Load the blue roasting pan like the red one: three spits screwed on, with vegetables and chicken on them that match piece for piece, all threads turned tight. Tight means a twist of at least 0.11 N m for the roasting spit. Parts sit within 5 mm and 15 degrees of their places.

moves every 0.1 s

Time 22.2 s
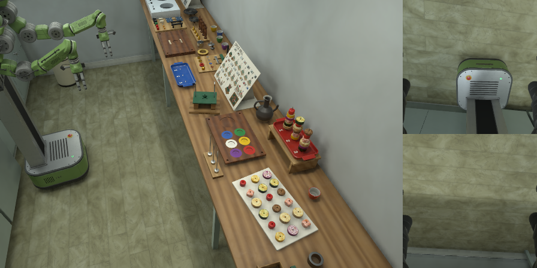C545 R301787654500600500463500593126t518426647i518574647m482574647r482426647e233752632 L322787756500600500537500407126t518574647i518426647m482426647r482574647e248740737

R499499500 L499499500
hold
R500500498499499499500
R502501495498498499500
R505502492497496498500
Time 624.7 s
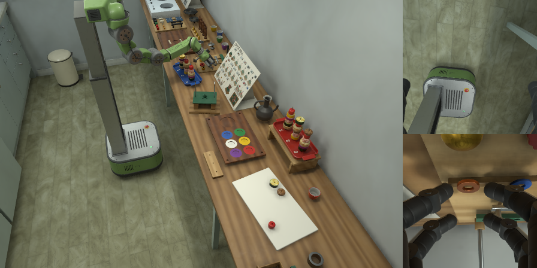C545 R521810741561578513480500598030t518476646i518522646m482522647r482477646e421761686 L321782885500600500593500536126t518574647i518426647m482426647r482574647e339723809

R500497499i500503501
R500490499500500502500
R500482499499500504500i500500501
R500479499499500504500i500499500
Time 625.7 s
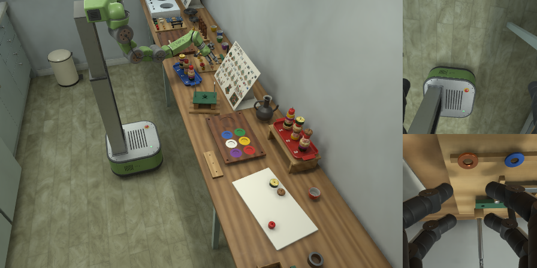C545 R521801741556582512480500598031t518476646i518523647m482523647r482477646e424756687 L321782885500600500593500536126t518574647i518426647m482426647r482574647e339723809

R497488498
R494474497
R491458495
R489447493t500497500i500503500m500503500r500497500
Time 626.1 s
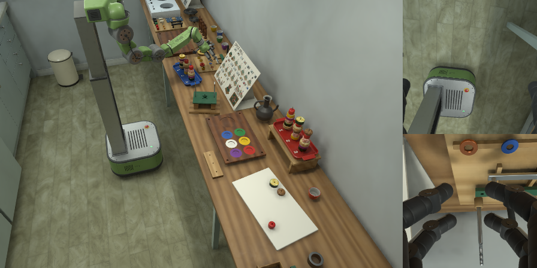C545 R519794741556582512480500598031t518476646i518523647m482523647r482477646e423754687 L321782885500600500593500536126t518574647i518426647m482426647r482574647e339723809

R489441488t500495500i500506500m500506500r500494500
R491443480m500505500r500495500
R498454464500499501500
R505468448500498501500
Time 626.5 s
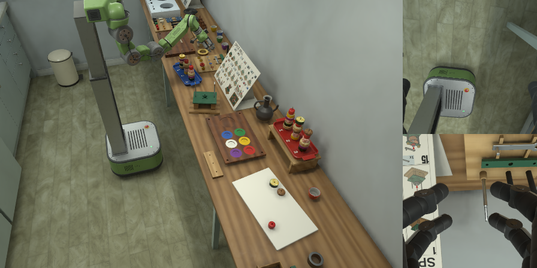C545 R515768732556582512479500598041t518472646i518528647m482528647r482472646e422749684 L320782885500600500593500536126t518574647i518426647m482426647r482574647e339723809

R509478439499498501500
R511483436499498500500
R511485436500498500500
R510486437500498500500
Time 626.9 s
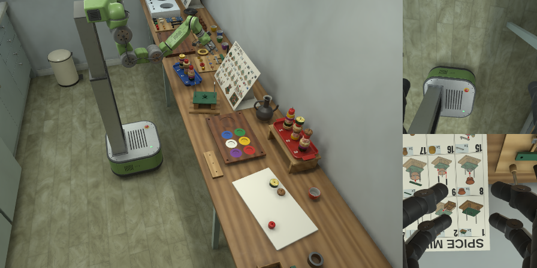C545 R519760706556582514475500597042t518472646i518529647m482528647r482472646e423748672 L321782884500600500593500536126t518574647i518426647m482426647r482574647e339723809

R510486440500498500500
R509487445499498500500
R507490457
R505493471500499500500
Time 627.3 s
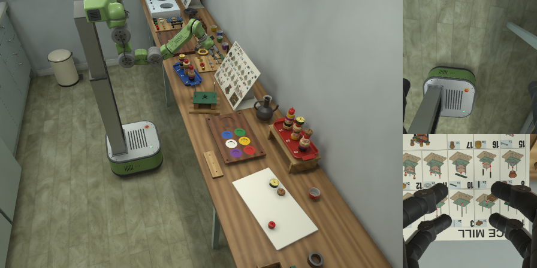C545 R523755683555582516472500596042t518471646i518529647m482528647r482472646e425746662 L321782884500600500593500536126t518574647i518426647m482426647r482574647e339723810

R502496485
hold
R499499499
hold
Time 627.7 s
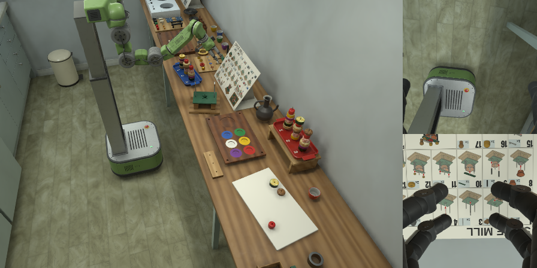C545 R524754679555582516472500596042t518471646i518529647m482528647r482472646e426746661 L321782885500600500593500536126t518574647i518426647m482426647r482574647e339723810

hold
B500498500
B500493500
B500486500
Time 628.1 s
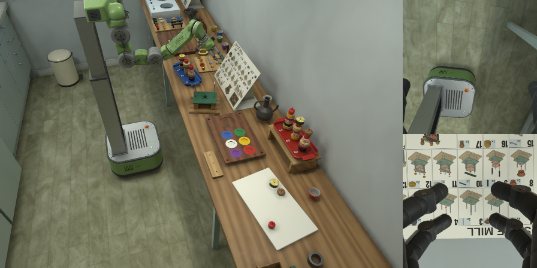C545 R524754679555582516472501596042t518471646i518529647m482528647r482472646e426746660 L321782884500600500593500536126t518574647i518426647m482426647r482574647e340723808

B499480500
B499475500
B499470500
B499464500
